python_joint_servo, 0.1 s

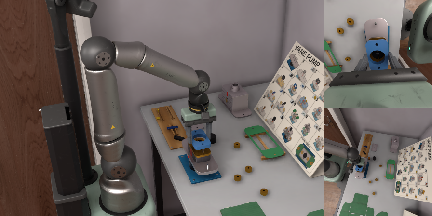R joints 12 -9 22 133 4 55 -83, 335 63 992, 0 0 -100, -100 0 0, 58. Torso joints 461. Base. Camera -107 -1229 1993, 20 82 -54, 96 -27 -5
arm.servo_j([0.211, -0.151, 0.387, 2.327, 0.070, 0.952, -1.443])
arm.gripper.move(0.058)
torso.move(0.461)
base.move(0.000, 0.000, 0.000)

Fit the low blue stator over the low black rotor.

arm.servo_j([0.211, -0.144, 0.388, 2.334, 0.068, 0.938, -1.441])
arm.gripper.move(0.048)
